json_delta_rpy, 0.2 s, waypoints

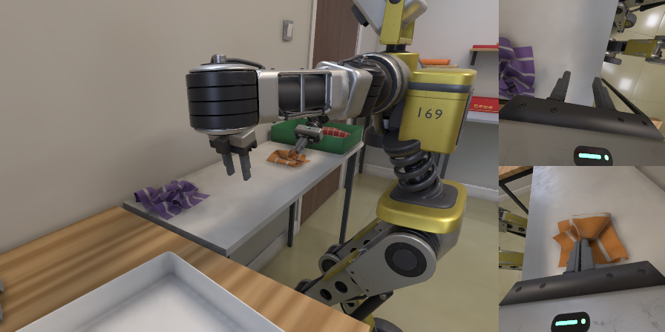R 407 -246 39, 5 84 -53, 100 -6 0, 2. L 306 250 123, -1 -24 -97, -100 1 1, 42. Base. Camera -150 805 413, 57 -75 -35, -79 -61 1

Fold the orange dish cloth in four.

{"right": {"position": {"x": -0.1, "y": -1.0, "z": -0.1}, "rotation": {"roll": 0.3, "pitch": 0.0, "yaw": 0.0}, "grip": 0.15}, "left": {"position": {"x": 0.0, "y": 0.0, "z": 0.1}}}
